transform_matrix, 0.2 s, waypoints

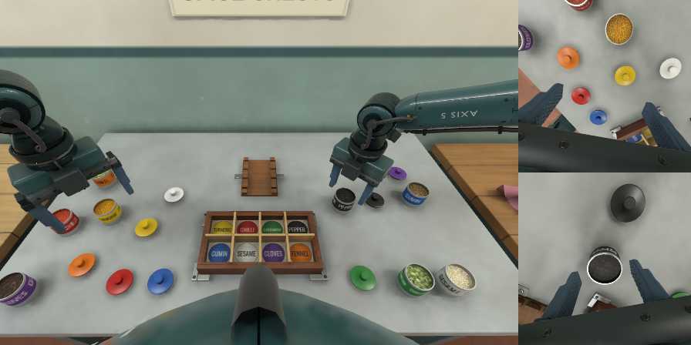R 471 -213 67, 0 0 -100, -70 -71 0, 68. L 367 301 149, 0 0 -100, 70 -71 0, 110. Base. Head 0 46. Camera 110 0 501, 70 0 -72, 0 -100 0
right matrix: 0.710 -0.705 -0.001 0.471 -0.705 -0.710 0.000 -0.213 -0.001 0.001 -1.000 0.067; gripper: 0.068
left matrix: 0.710 0.704 0.000 0.367 0.704 -0.710 -0.002 0.301 -0.001 0.002 -1.000 0.149; gripper: 0.110
base: 0.000 0.000 0.000
head: -0.001 0.801

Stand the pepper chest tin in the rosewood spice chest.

right matrix: 0.709 -0.705 0.000 0.471 -0.705 -0.709 0.001 -0.214 0.000 0.000 -1.000 0.050
